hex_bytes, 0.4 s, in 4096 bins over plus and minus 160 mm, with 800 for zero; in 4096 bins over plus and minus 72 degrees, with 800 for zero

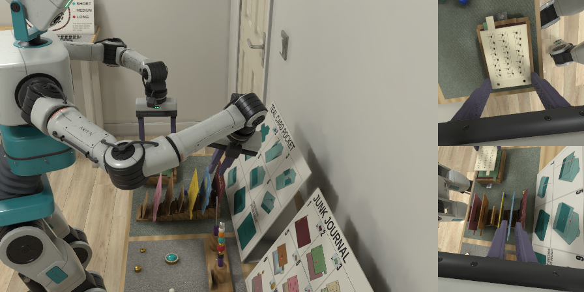R 12 689 1138, -28 86 42, 96 26 9, 17. L -182 793 1447, 0 100 0, -100 0 -9, 85. Base. Camera 865, 1 48 88, 100 -2 0

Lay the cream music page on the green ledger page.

7CD7FD8C8800800800DD48027F4820800800800690800800800
